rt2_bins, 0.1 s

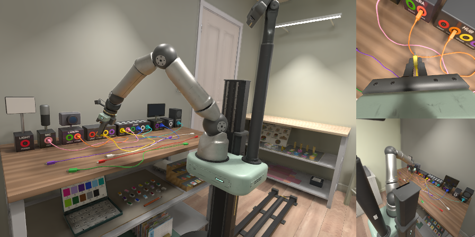R 380 -499 85, 25 -34 -91, -81 -59 0, 11. Base. Camera 783 491 364, -70 -70 -17, -71 70 6

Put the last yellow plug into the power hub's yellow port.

0 117 120 128 128 128 114 255 128 128 128
